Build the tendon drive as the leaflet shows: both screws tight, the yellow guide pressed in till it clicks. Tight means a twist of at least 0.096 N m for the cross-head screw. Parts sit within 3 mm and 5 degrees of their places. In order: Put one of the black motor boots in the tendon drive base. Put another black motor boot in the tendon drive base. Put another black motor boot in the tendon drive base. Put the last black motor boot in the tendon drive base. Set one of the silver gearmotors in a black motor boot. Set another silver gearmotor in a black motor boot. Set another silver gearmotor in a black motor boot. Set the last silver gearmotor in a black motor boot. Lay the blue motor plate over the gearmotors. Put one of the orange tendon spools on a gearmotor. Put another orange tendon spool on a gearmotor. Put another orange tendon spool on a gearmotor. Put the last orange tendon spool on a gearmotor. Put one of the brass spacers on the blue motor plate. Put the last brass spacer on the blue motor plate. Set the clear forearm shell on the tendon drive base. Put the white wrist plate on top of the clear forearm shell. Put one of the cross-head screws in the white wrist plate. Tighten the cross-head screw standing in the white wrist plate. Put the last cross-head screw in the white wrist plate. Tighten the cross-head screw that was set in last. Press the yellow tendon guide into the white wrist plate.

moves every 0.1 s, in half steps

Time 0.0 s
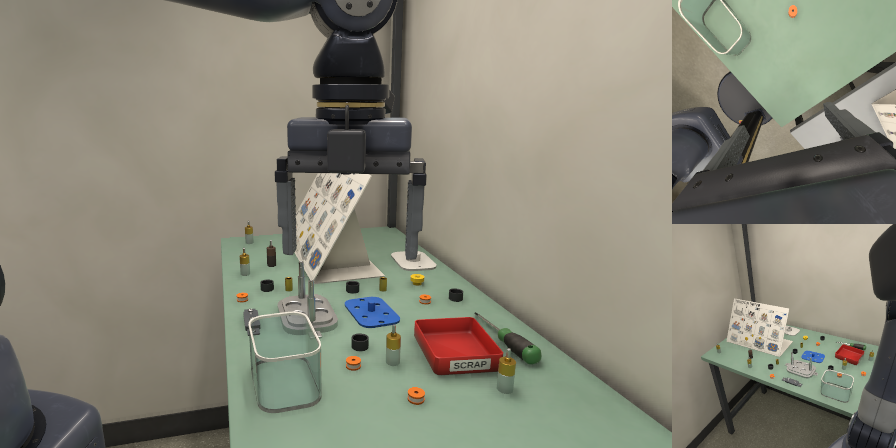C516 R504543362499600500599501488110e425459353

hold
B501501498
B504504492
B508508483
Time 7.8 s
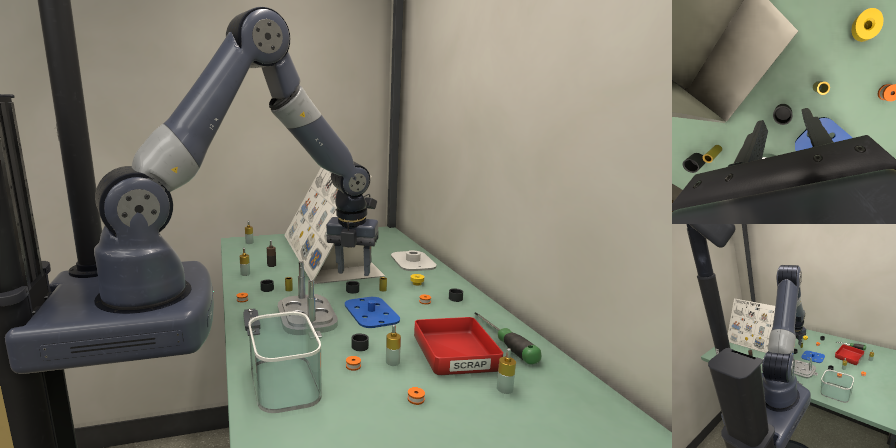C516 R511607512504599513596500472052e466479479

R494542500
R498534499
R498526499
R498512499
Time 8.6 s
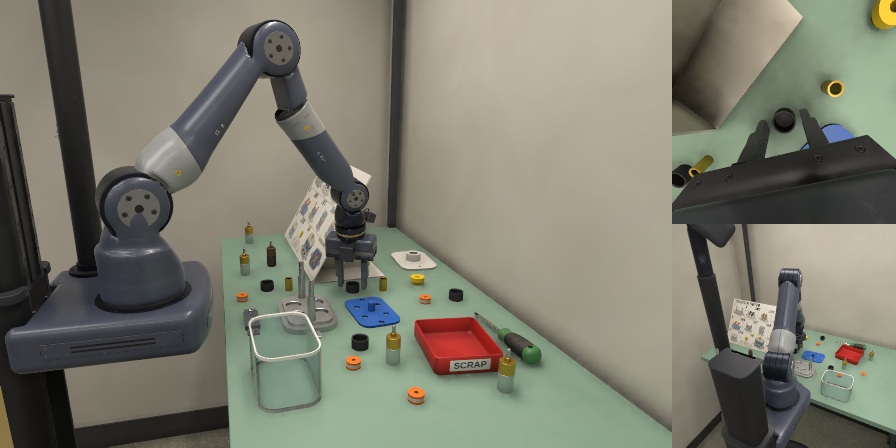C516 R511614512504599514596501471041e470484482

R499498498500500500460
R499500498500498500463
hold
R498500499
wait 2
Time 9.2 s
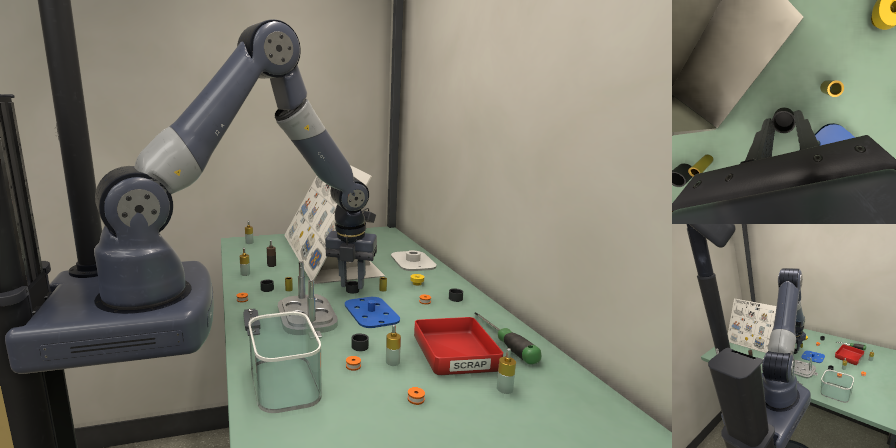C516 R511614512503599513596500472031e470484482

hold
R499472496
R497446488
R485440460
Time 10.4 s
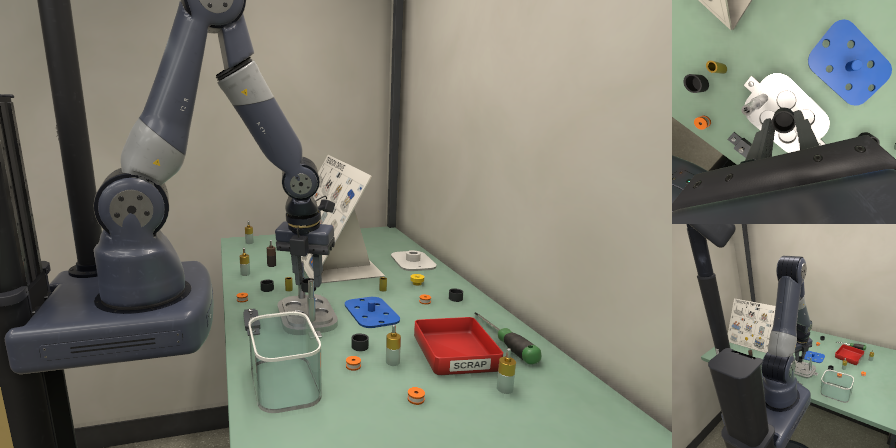C516 R484600482504599514596500472031e451466462

R445496504
R472498505
hold
hold
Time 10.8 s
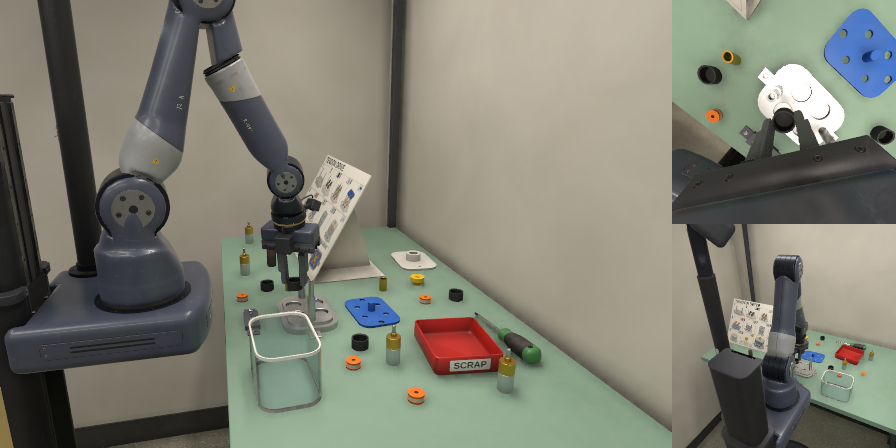C516 R479600483503599514596501472031e447464463

hold
hold
R496522499
R492544500
R494546502
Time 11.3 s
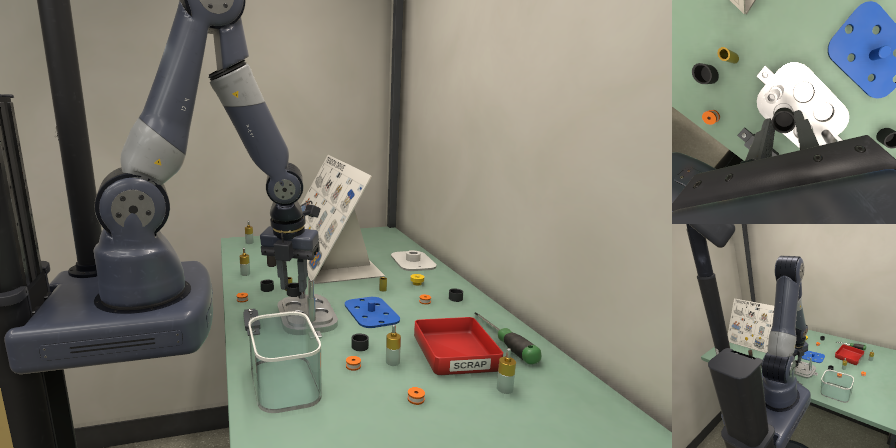C516 R478605483503599514596501472031e452467465

R498536501
R498528499500500500500
R499520498
R500510500
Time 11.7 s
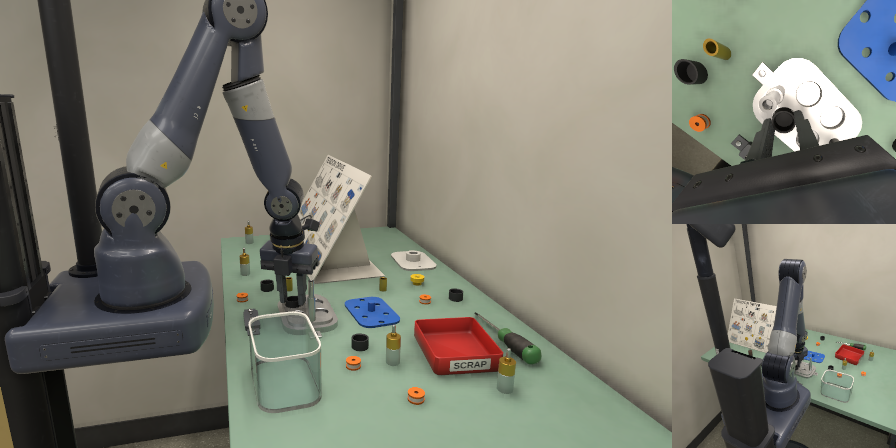C516 R478611483503599513596501472031e459471468

hold
hold
R500504500500502500510
R500504500500502500507
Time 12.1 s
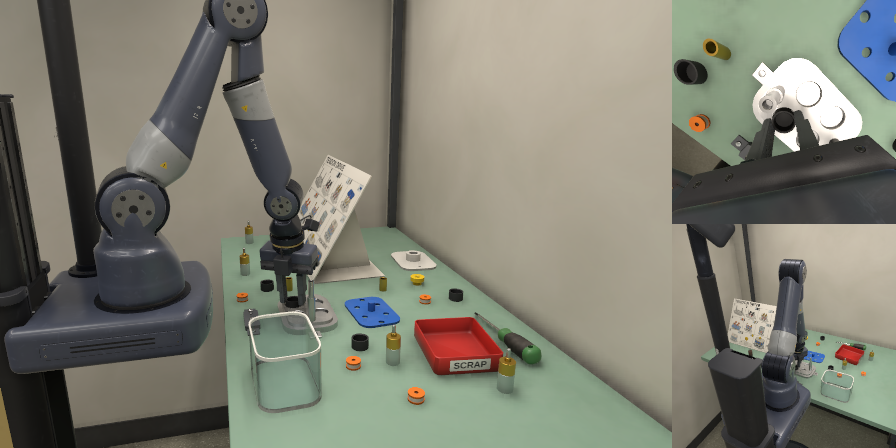C516 R478611483503599514596501472031e459471468

hold
R499500498
R501482498
R504452499499502502500
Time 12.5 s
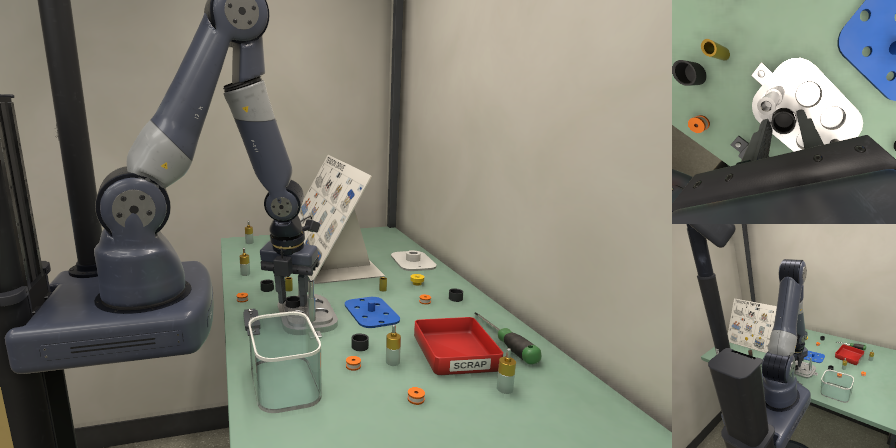C516 R478611483503599513596501471038e458470468

R527444491496508501500
R562460477494512502500
R587482460492514502514
R593496446492514502500
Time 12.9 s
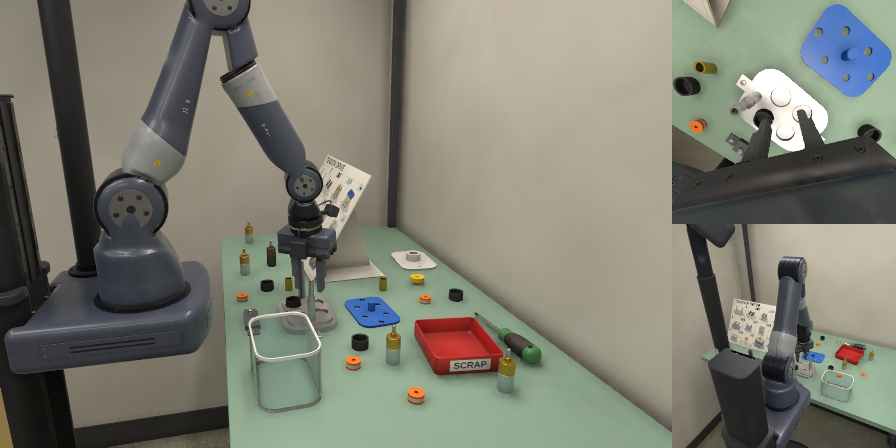C516 R487602480503599510594501465039e454467462

R583506432492514502500
R574508420492514502500
R563508409492514502500
R548508402492514502500
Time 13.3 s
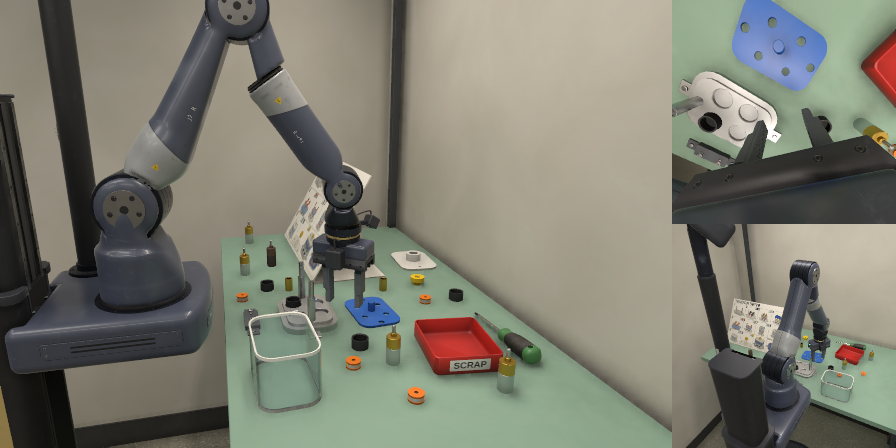C516 R506603462501600504589501454052e463472455

R534506410494512502500
R519504431496510501500
R509502458496506501500
R504500482
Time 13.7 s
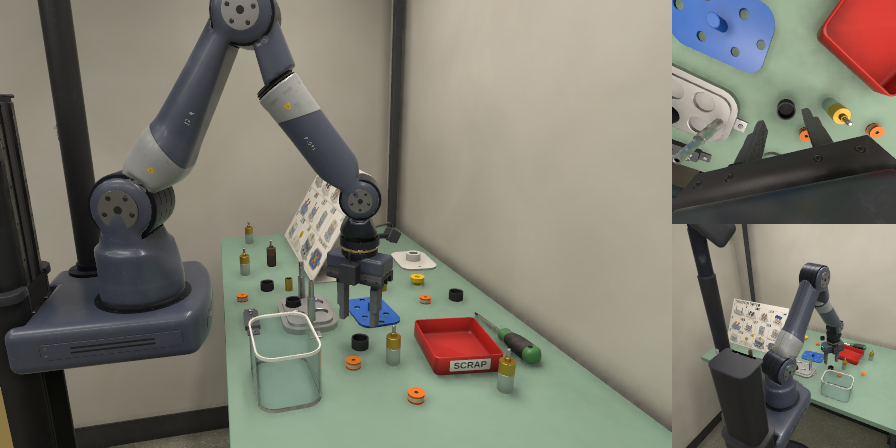C516 R512604447500600501585501448052e467474448

R499500496
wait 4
R498500501
hold
R498500501
hold
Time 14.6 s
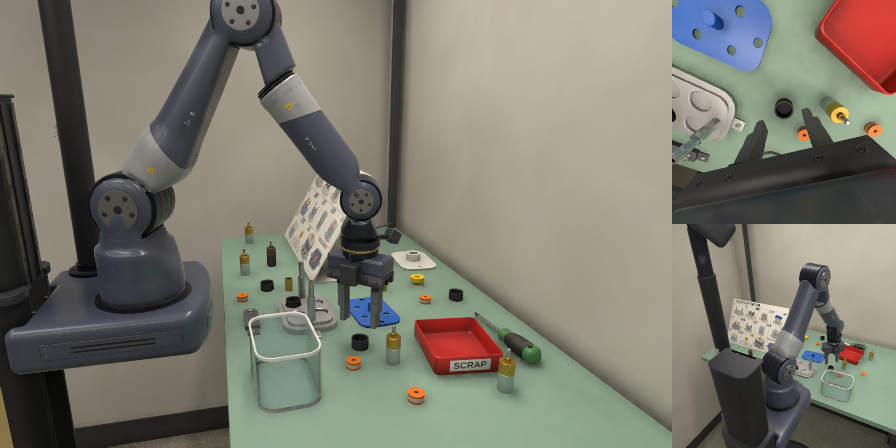C516 R511605447500600500585501448052e467474448

hold
R500524500
R501546502
R501548502
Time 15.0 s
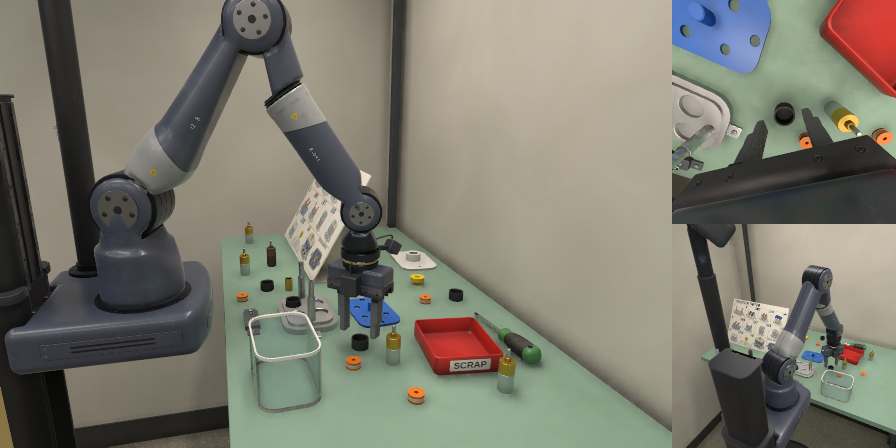C516 R512611447499600500585501448052e471477448

R498538501
R498522501
hold
hold
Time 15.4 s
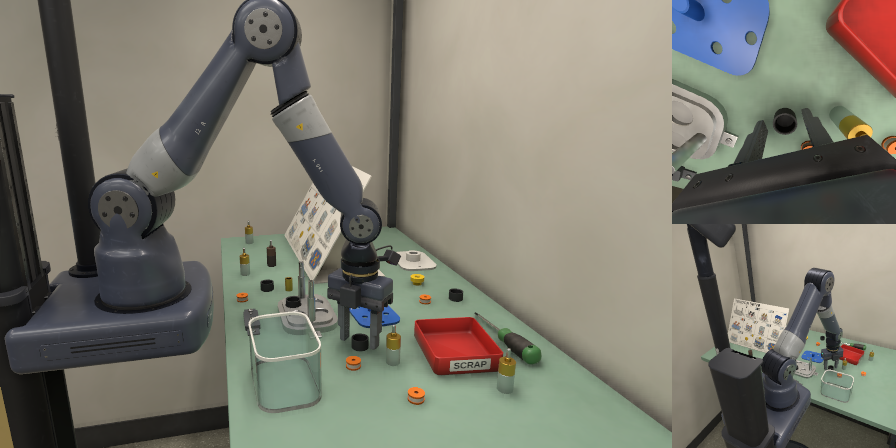C516 R512615448499600500585501448052e475480448

R500498500500500500460
R499498498500500500460
R498498499500500500460
R498498501500500500460
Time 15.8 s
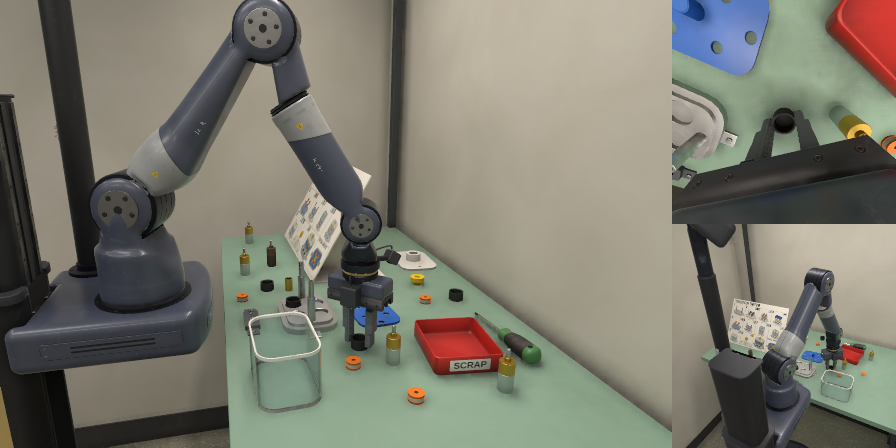C516 R511615447499600500585501448031e475480448

hold
hold
R499500498
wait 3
R498472501
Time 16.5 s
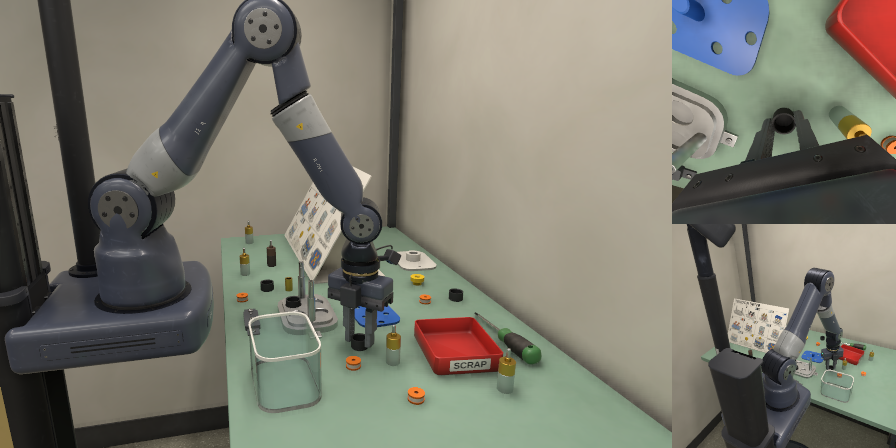C516 R512615447499600500585501448031e475480448

R495442505
R487430528
R479436553
R464454574500498500500
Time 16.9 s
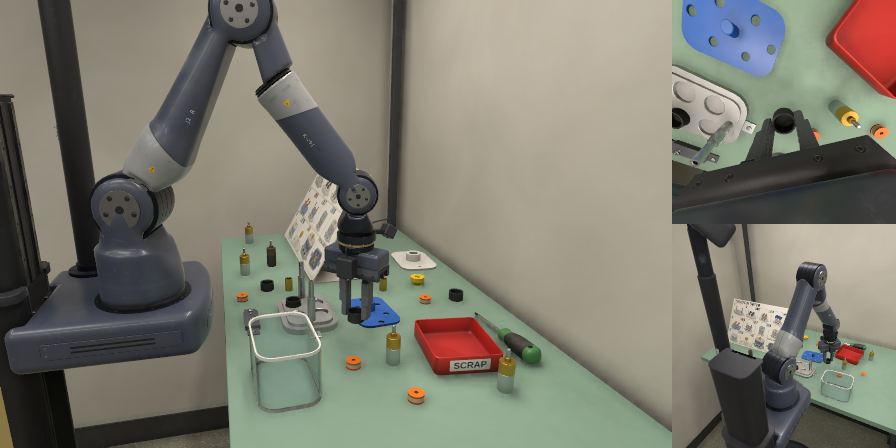C516 R509602454500600500585500448031e464472452

R451476581
R441494580
R436506571
R446510552
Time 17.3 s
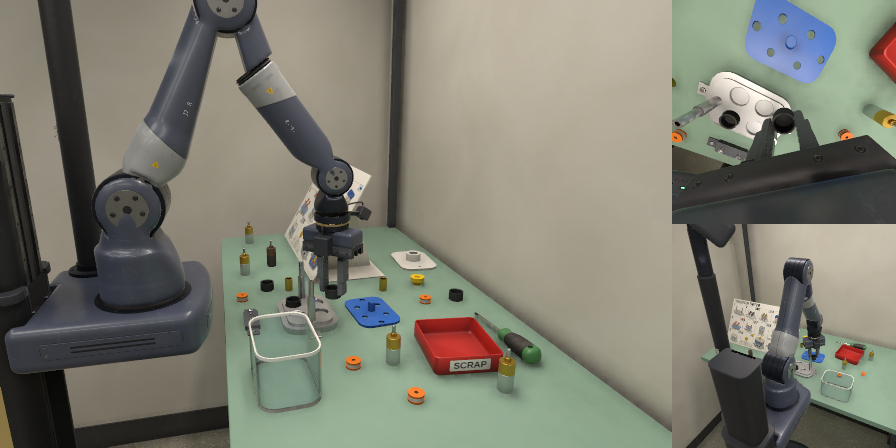C516 R498599470500600499586500448031e456468460

R461510533
R479506516
hold
hold
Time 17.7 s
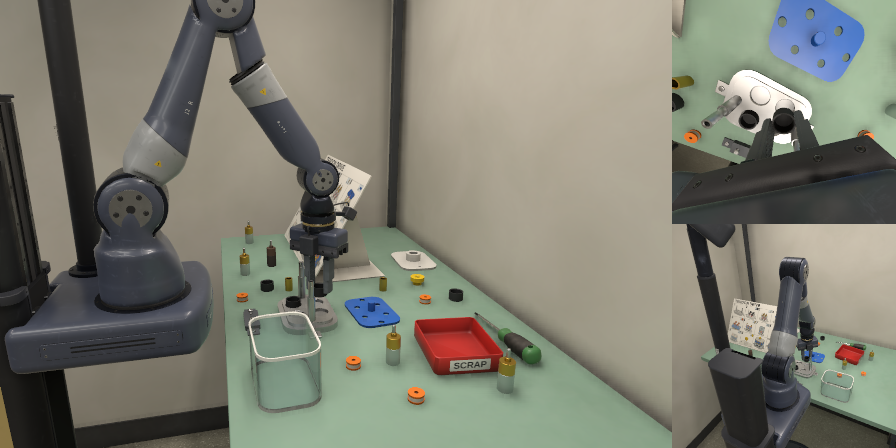C516 R492601475500600500586500448031e455468463

hold
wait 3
R501500498
hold
hold
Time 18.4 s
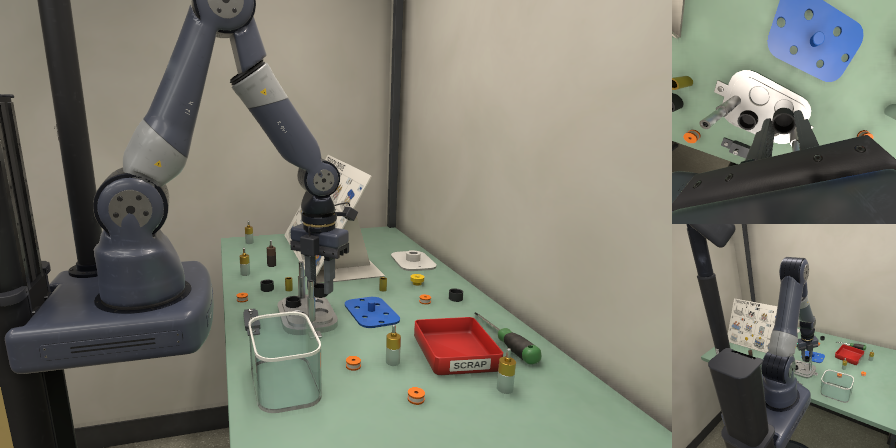C516 R493601475500600500586500448031e455468462

R498498499
R498502499
R498522499
R499542498
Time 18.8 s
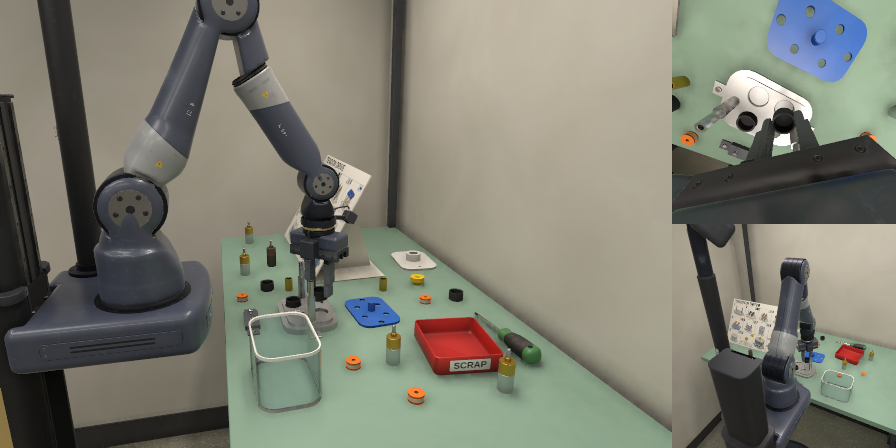C516 R492604475500600500586500448031e457469463

R499546498
R499536498
R498526499
R498520499
